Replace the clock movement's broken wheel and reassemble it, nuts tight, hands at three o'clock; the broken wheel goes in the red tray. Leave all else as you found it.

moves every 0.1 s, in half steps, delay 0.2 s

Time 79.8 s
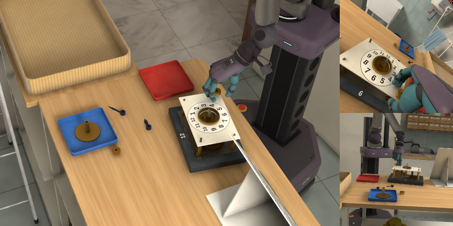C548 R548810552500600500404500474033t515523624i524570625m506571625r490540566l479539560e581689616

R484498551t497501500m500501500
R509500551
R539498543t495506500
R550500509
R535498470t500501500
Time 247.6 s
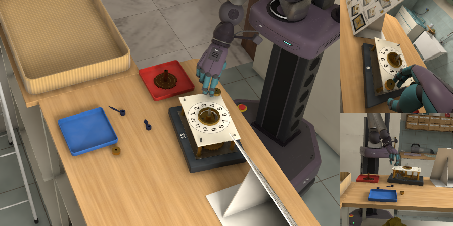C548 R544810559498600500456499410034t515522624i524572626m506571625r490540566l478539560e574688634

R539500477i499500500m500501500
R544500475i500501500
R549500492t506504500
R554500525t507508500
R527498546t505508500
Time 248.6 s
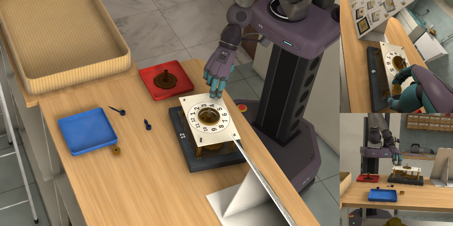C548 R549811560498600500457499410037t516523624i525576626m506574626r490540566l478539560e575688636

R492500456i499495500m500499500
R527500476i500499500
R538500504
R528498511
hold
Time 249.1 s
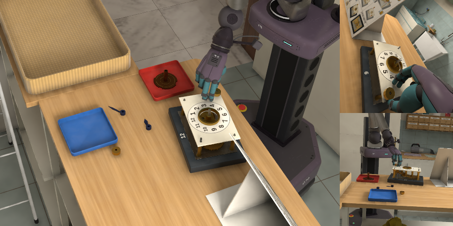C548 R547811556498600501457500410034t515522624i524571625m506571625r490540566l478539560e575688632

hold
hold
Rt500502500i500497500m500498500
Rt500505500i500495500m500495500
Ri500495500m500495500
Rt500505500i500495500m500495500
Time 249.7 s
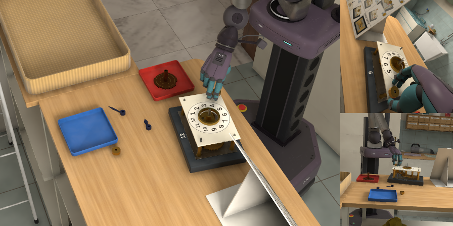C548 R548811557498600501457500410031t515523624i524569625m506570625r490540566l478539560e575688632

Rt500504500i500495500m500495500
Rt500499500i500495500m500495500
Ri500494500m500498500
Rt500509498i499496499m500497499
Rt502522494i498493497m500493496r500500497l501501498
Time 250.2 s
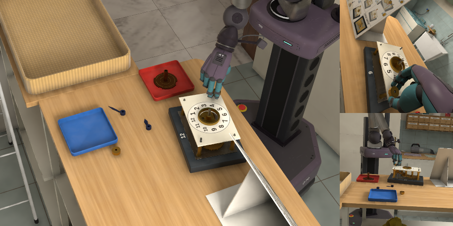C548 R548811557497600501457499410022t515526625i524562626m506563626r490540566l478539560e575688632

Rt503530489i498488495m499488494
Ri498487495m499487494r500500497l501500497
R499498501500514500500t502528489i498486495m499486494r500500497l500500498e518494484
R500498500500534500500r500500497l500500498
R500496500499548501500r500500497l500500498e553484451
R500498500499556501500
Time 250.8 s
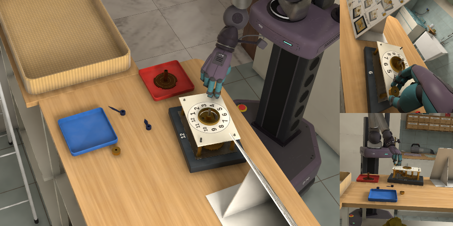C548 R549811557498600501450500413017t515530624i524561625m505562625r490540561l479540556e578687630

R499496501499558501500t505528489r500501497l501501498
R499498501500558500500
R497498503500558500500t509528489l500501498
R497498503500558500500
R497498503501550501500r499501498l500501498
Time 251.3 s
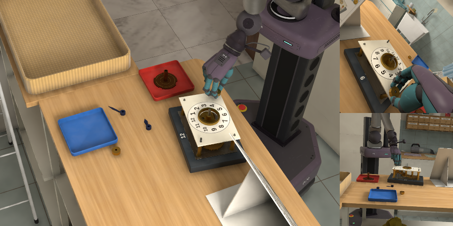C548 R549811557498600501421499438016t511530624i524560625m505562625r490541558l479541553e585685621

R500498503501538501500
R500498503501526501500
R500498503500522500500t511528489r500502500
R499496504500520500500
R499498504500520500500
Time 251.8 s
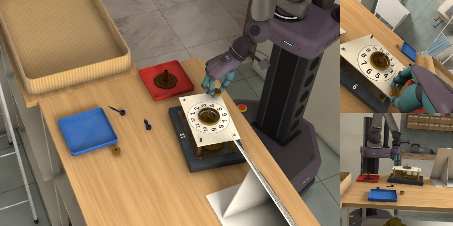C548 R549811557498600502407499465016t511530624i525560625m505562625r490542556l478542551e586687617

R500498503500520500500
R500498503500520500500t512528489i496487495
R499498504500520500500
R499498504500520500500
R499498504500520500500t513528489
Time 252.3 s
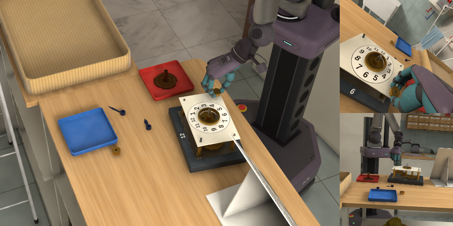C548 R549811556498600502402499478016t511530624i524560625m505562625r490543556l479542551e585687615

R499498504500520500500
R500498503500498500500
hold
hold
hold
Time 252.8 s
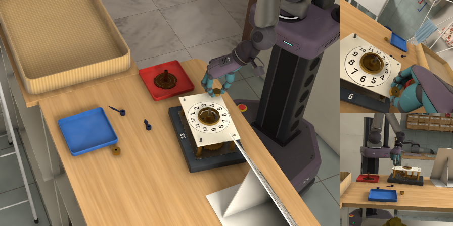C548 R549811556499600502401499486016t513530624i524560625m505562625r490543556l479542551e585688614

hold
Rt509522493i498489496m501490496
Rt503507498i499496499m500496499
Rt500499500i500501500m500501500
Rt500497500i500503500m499503500
Rt500496500i499505500m500505500
Rt501493500i500510500m501509500r500498503l500500503
Rt501495500i499509500m501506500r500499503l500499503
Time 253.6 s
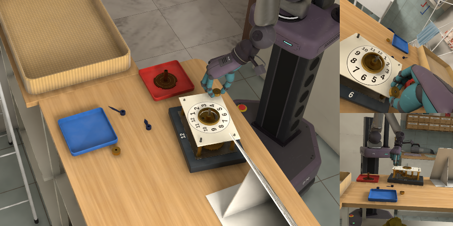C548 R549811557498600502401499484022t513527624i524563625m505565625r490543556l479542551e585688614

Ri500505500m501503500r500498506l501498506
R500496503t501500500i500501500r500499504l500499503
R500484503i500499500r500500503l500500503
R499468501r500500502l500500502
R484454493500496500500r500500502
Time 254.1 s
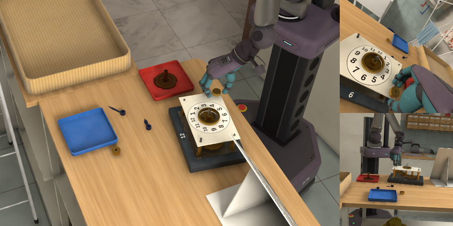C548 R549810557499600502401499484035t515522624i524572625m506571625r490541563l478540557e585687614

R463450481500494500500r500500502
R432468464499488499500r500500502l500500501
R406492450499484499500r500499501
R390510443499480499500r500499501
R385516441497480500500l501499501e422542471
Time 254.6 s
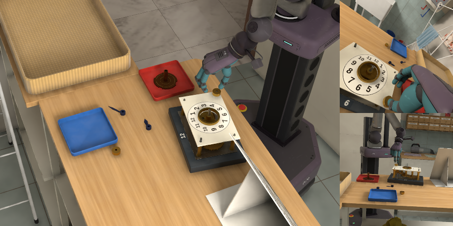C548 R541803552499600502402499480034t515522624i524571625m506571625r490541565l478540559e584687617

R383518442497480500500e418548476
R385520441497480500500e415556476
R388530441499480501500e415564473
R390540440499480501500
R393548443497480500500
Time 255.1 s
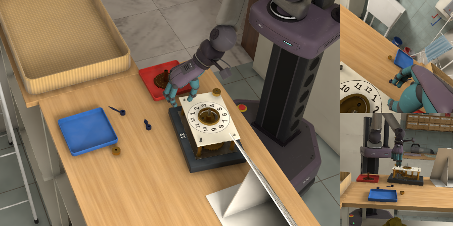C548 R516807538500600502406500465034t515522624i524571625m506571625r490540566l479539560e566698611

R395552445497480500500
R395554445497478500500
R396554443497478500500
R395554445497480500500e419628488
R399554446497482500500e429636487
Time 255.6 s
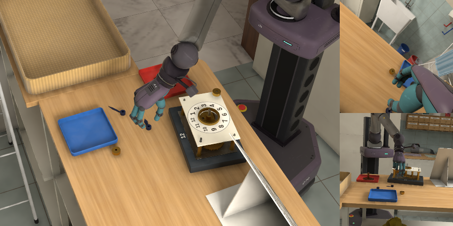C548 R492817525500600501413501451034t515522624i524571625m506571625r490540566l479539560e547718606

R416550457497484500500
R439544468499488501500
R467528482
hold
hold
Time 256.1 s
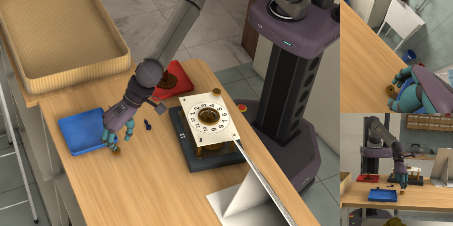C548 R473828515501600501420501440034t515522624i524571625m506571625r490540566l479539560e537742603

R501498501
hold
R501500501
R501510501
R501520501
R501528501
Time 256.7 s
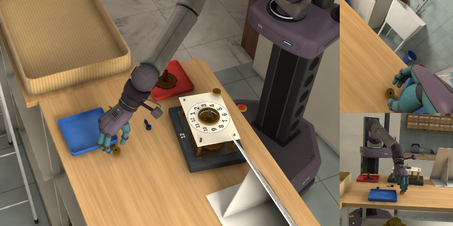C548 R472830515500600500420500440034t515522624i524571625m506571625r490540566l479539560e537743603

R501526501
R501518501
hold
hold
hold
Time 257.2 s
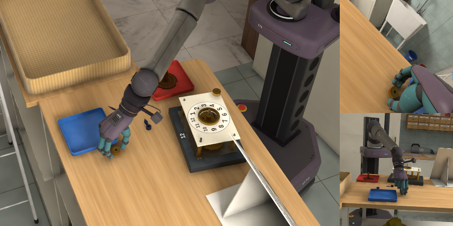C548 R473835515500600500420500440034t515522624i524571625m506571625r490540566l479539560e536746602

Rt500504500i500495500m500495500
hold
Rt500504500i500495500m500495500
Rt500504500i500495500m500495500
Ri500495500m500495500
Rt500504500i500495500m500495500
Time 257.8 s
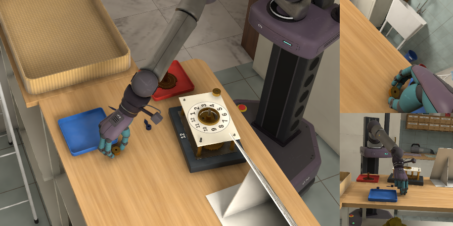C548 R473835515500600500420500440022t515527624i524564626m506564626r490540566l479539560e536746601

Rt500501500i500499500m500499500
Rt501508498i499497499m500496498r500500499l500500499
Rt501516495i499493497m500493496r500500497l500500497
Rt502520493i499490496m500490495l501500497
Rt502519494i499491497r500500497
R501494501t501519494i498490497m500490496r500500497l501501497
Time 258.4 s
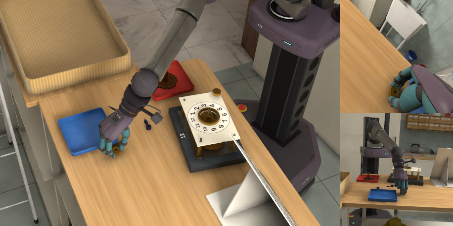C548 R473835515500600500420500440018t515529624i524562625m506563625r490540564l479539557e536746601

R501490501r500500497
R501478501r500500497l500500498
R504466501500498500500t502519494r500500497l500500498
R523450500500494500500
R549440498500490500500
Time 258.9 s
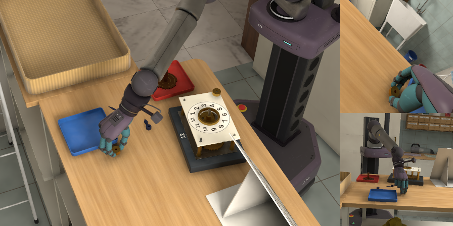C548 R473833514500600500420500440018t515529624i524562625m506563625r490540560l479540554e537744602

R578438495500484500500r500501498l500501498e514432525
R599442493500478500500
R612448492499474499500
R616450490499474499500r499501499l500501499
R617450492500474500500
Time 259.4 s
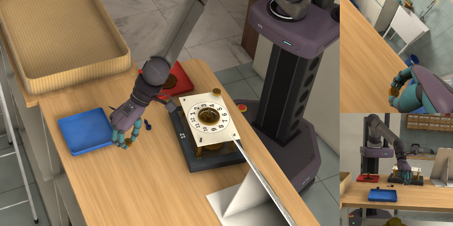C548 R486821513500600500427500432018t515529624i524562625m506563625r491541557l479541551e540729607

R616450490500474500500
R616450490501474499500r500502500
R616452490500474497500e523458520
R614458492501474499500e523464517
R612466492500474500500e521468512
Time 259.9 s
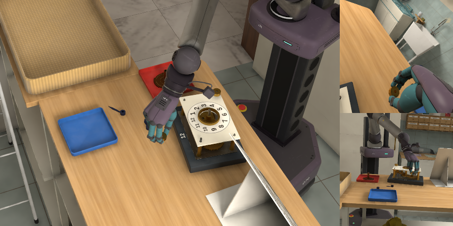C548 R512810511500600500442500419018t515529624i524562625m506563625r490542556l478542551e548715610

R599480493500478500500
R578490495499484499500
R547498498
R520498500501496499500
hold
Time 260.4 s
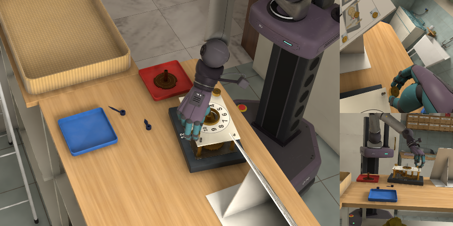C548 R533805509500600500456500410018t515529624i524562625m506563625r490543556l478542551e552709611

R500498503
hold
hold
hold
R503502503
R504506504
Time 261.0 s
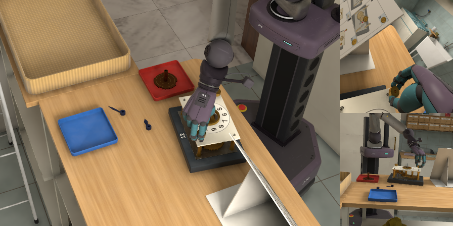C548 R534805509500600500457500410018t515529624i524562625m506563625r490543556l478542551e552709611

hold
hold
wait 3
R501500501
R501504501499500499500
R501510501
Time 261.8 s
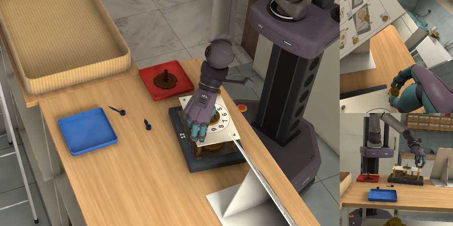C548 R535806509500600500457501410018t515529624i524562625m506563625r490543556l478542551e552709611

R500512503
R500512503
R500512503
hold
R500504503
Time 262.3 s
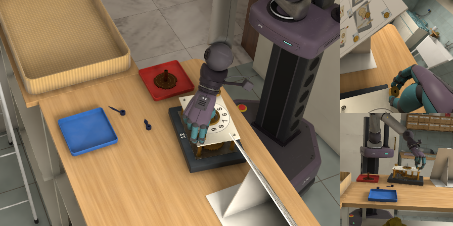C548 R535809509501600500457500410018t515529624i524562625m506563625r490543556l478542551e552710610

hold
Rt503519494r500500499
hold
Rt503518495i498491498m499491497
Rt501508498i499496499m500496499
Rt500499500i500501500m500501500r500500501
Rt500497500i500502500m501503500
Rt500496500i500504500m500504500
Rt500494500i500508500m500508500r500499502l500500502
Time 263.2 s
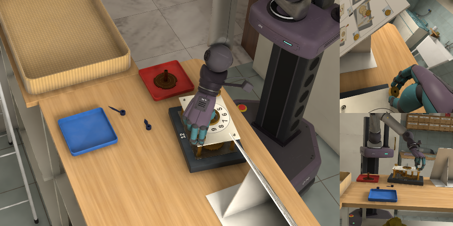C548 R535810509501600500457500410021t515528624i524563626m506564626r490543556l478542550e552710610

Rt500496500r500497504l500499503
Rm500503500r500498506l501498506
R501498501r500499505l500499503
R521498504r500500504l501498503
R547498509l501499503
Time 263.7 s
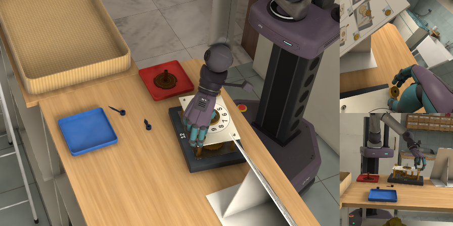C548 R535810509501600500457500410034t515522624i524571626m506572626r490540562l479540555e552710610

R536498515r500500502
R495498520r500500502l500500502
R455500529m500497499e472514529
R437500536m499495498e462518539
R444502512m499493498e465528519
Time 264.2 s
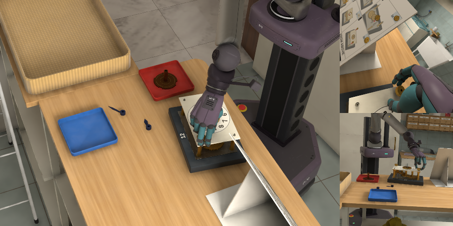C548 R539809510501600500457500410037t515522624i524571626m507576627r490540566l479539559e554708611

R459500471i498495499e470540485
R490500451i498494499m500500501e485534466
R521498462i500499500e507512467
R539498477m500501500e519496471
R544496475e522494471
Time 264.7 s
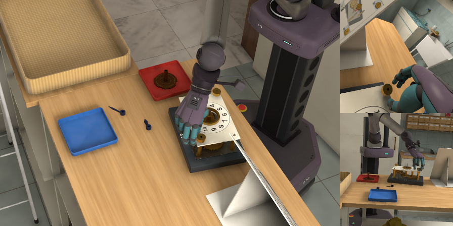C548 R530810508501600500457501410034t515522624i523571625m506571625r490540566l479539559e549713610

R549496492t505503501e525482483
R553498526t506507500e534462502
R526498548t504507500e524464521
R486498545t500502500e498488528
R451498536t499499500e474510533
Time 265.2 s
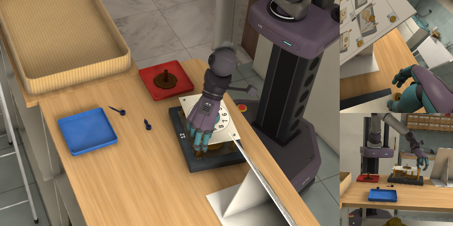C548 R540810507501600500457500410034t516522625i524571626m506571625r490540566l479539559e556708608

R437502539e465516539
R445502513m499494499e466526520
R459500471e470540485
R490498451i498494499m500499500e485534466
R519498460i499499500m500501500e504512467
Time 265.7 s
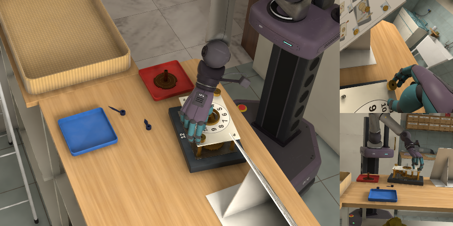C548 R531810513501600500457500410035t515522625i524573626m506571625r490540566l479539559e550712613

R539498477e518494473
R544496475e521494470
R549498492t505503500e527482481
R555498526t506507499e535462501
R529498548t504508499e524464521
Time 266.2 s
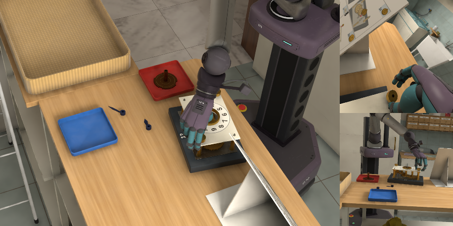C548 R535810505501600500457501410040t511516625i523571626m506571625r490540566l479539559e552712607

R486496545t501502500e496488530
R450498537t499499500e472510534
R435502538e465516539
R445502513t499499500m499494499e468526519
R459500471e470540485
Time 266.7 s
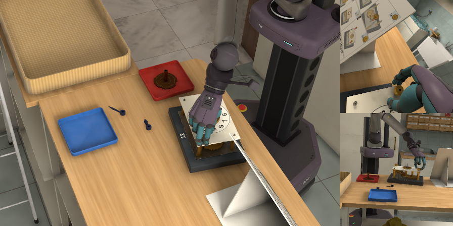C548 R536810511501600500457500410036t516523624i524573626m507576626r490540566l479539559e552709612

R490500451i500494499m500499500e485534466
R519498460i500499499e505512466
R539498477m500501500e519496471
R544496475i500501500e521494470
R549498492t505503500e525482483
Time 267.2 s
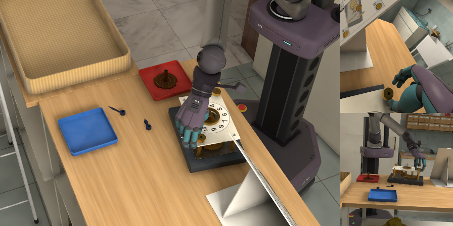C548 R531810507501600500457501410035t512520624i524571625m506571625r490540566l479539559e550713609

R554498525t507507500e535462501
R529498548t505507500e524464521
R486496545t501502500e496488530
R451498536t499499500e472510534
R435500538t498499500e465516539
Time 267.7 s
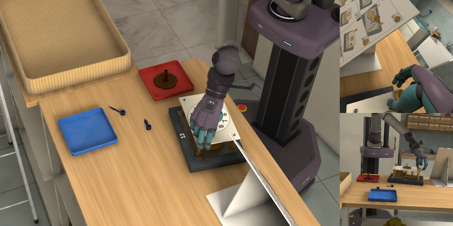C548 R540810510501600499457500410034t517524624i524571625m507574626r490540566l479539559e555707609

R445502513m499494499e468526519
R459500471e472540486
R490500451i499494500m500499500e485534466
R521498462i500499500e504512467
R531498485m500501500e514494480
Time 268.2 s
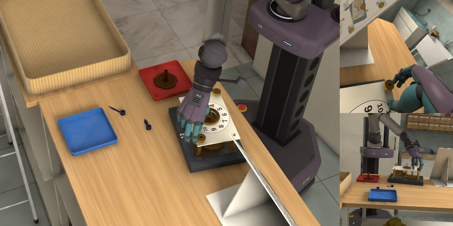C548 R530810509501600500457500410033t515523624i524571625m506571625r490540566l479539559e549714611

R524496498e513492490
Rt505502500e506498494
Rt506503500
Rt506504500
R503498500t506505499
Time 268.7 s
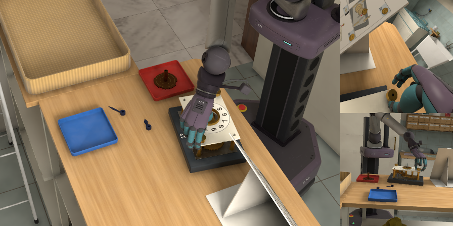C548 R533810507501600500457501410037t512519625i524571625m506572625r490540566l479539559e551712609

Rt505506499
R506498497t505507499
R515498484
R528498480t504508499
R545498505t504509499
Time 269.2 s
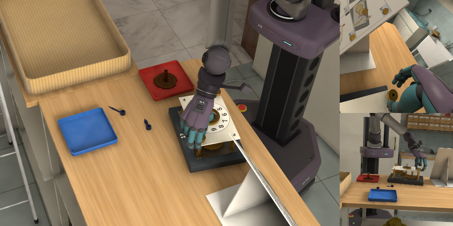C548 R534810506501600500457501410038t515519625i524571625m506572625r490540566l479539559e551713608

R544496538t502509499e531460511
R512496551t498501500e512472525
R471496541t497497501e485498533
R444500535t497496501e468514536
R438502532t498497500m499495499e464520534
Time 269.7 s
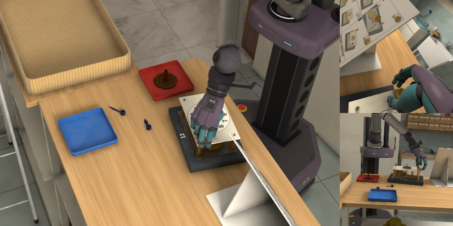C548 R539810510501600499457500410033t517526624i524571625m507576626r490540566l479539559e555708610

R450502496t499498500m499494499e466532506
R468500461m500498500e474542475
R502500452i499497500e494528463
R529498467m500501500e512504470
R542498477e521494473
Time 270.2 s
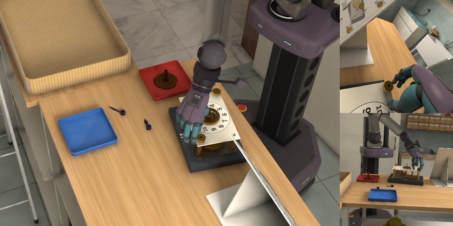C548 R530810508501600500457501410034t515522624i524571625m506571625r490540566l479539559e549714610

R548496480e521492473
R552498506t506505500e530474490
R547498538t506508499e533458509
R512498548t502504500e514472525
R469498540t499500500e488496530
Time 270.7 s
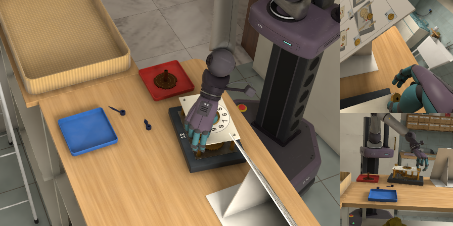C548 R539810506501600500457500410035t515521625i523571626m506571625r490540566l479539559e555709607

R444500535t499499500e468514536
R437502533m499495499e464518534
R450500496e468532507
R468500461m500498500e476540476
R502500452i500497499m501500500e493528465
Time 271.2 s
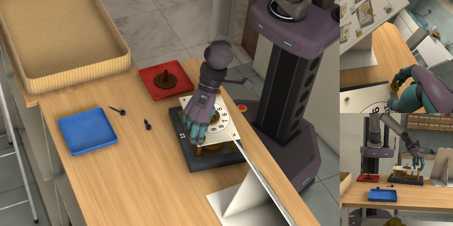C548 R532810513501600500457500410036t515523624i524576626m506571625r490540566l479539559e550710613

R529498467e512504470
R541496478i500501500m500501500e521494473
R548496480i500501500e524490473
R552498506t506504500e530474490
R547498535t506507500e533460509
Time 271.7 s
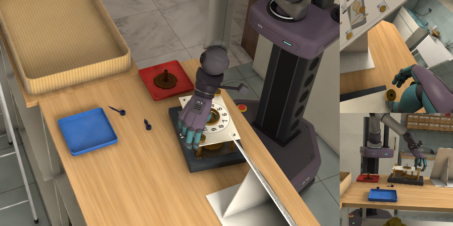C548 R534810506501600500457501410039t510517624i524571625m506571625r490540566l479539559e552713607

R512498548t502504500e513472524
R471496541t500501500e488496530
R442500536t499499500e468512536
R437502533m499495499e464520534
R450500496e468532507
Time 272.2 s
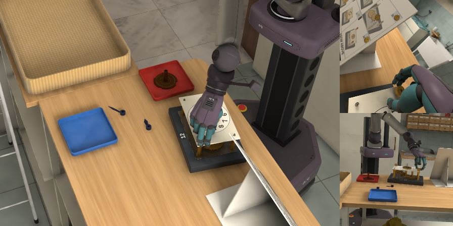C548 R538810511501600500457500410036t516523624i524571625m507576626r490540566l479539559e553709611

R470500459i499494500e476542476
R504500450m500501500e494526463
R529500467i500499500m500501500e511504469
R541496478e521492473
R546496481t503502500i500501500e522492474
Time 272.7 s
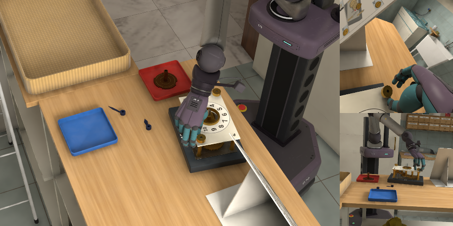C548 R531811507501600500457501410035t514521624i524571626m506571625r490540566l479539559e550713609

R552496506t506505500e530474490
R549498536t506508499e533460509
R512498548t502504500e513472524
R469498540t499500500e488498530
R442500536e468514536
